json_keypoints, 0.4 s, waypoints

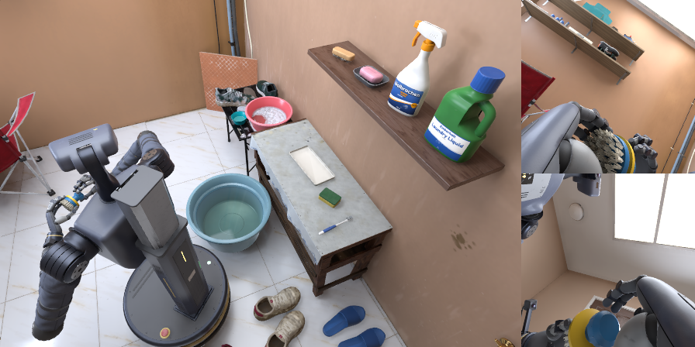R 461 -66 721, 5 100 2, -16 -1 99, 56, tips 15 11 124, 23 83 126, 6 83 125, -10 40 66, -22 39 59. L 459 -7 730, -6 -100 4, -86 3 -50, 54, tips 15 -12 125, 20 -80 126, 4 -83 125, -13 -79 121, -27 -78 110. Base. Camera -660 338 1847, 29 -59 -76, -90 -43 -1
{"right": {"points": [454.7, -185.4, 719.1, 467.0, -65.2, 683.8, 454.4, -66.0, 759.0], "thumb": [15.5, 11.4, 124.2], "index": [23.1, 82.7, 125.5], "middle": [5.9, 82.7, 125.3], "ring": [-9.7, 40.2, 66.0], "little": [-21.5, 39.2, 59.2]}, "left": {"points": [466.5, 112.3, 725.4, 427.1, -6.2, 711.5, 491.5, -8.5, 748.9], "thumb": [14.8, -12.0, 124.6], "index": [20.4, -79.8, 125.6], "middle": [3.8, -83.1, 125.4], "ring": [-12.6, -79.0, 121.2], "little": [-27.3, -78.2, 109.5]}, "base": [0.0, 0.0, 0.000]}

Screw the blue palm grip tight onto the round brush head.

{"right": {"points": [454.6, -185.5, 719.1, 465.3, -65.3, 694.0, 456.1, -65.9, 748.8], "thumb": [15.5, 18.7, 124.2], "index": [23.8, 74.0, 125.6], "middle": [5.9, 73.6, 125.4], "ring": [-9.8, 40.2, 65.8], "little": [-21.3, 39.2, 59.3]}, "left": {"points": [466.5, 112.4, 725.4, 433.4, -6.4, 715.3, 485.2, -8.3, 745.4], "thumb": [14.8, -27.5, 122.6], "index": [20.5, -74.3, 124.5], "middle": [4.1, -77.2, 124.8], "ring": [-12.0, -75.3, 120.6], "little": [-27.2, -78.0, 109.5]}}
